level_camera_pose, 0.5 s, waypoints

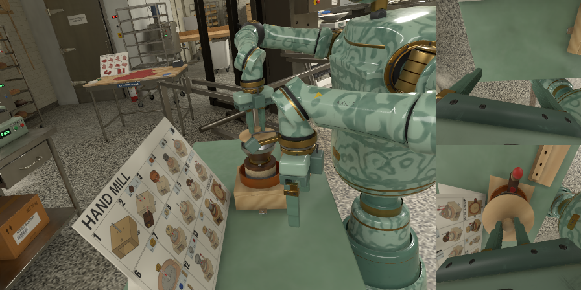R 71 353 862, 0 100 0, 95 0 31, 25. L 114 379 505, 0 100 0, 40 0 91, 108. Base. Camera 598, -6 41 91, 99 14 0
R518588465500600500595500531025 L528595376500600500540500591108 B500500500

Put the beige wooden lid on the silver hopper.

R518594466499600500595500531014
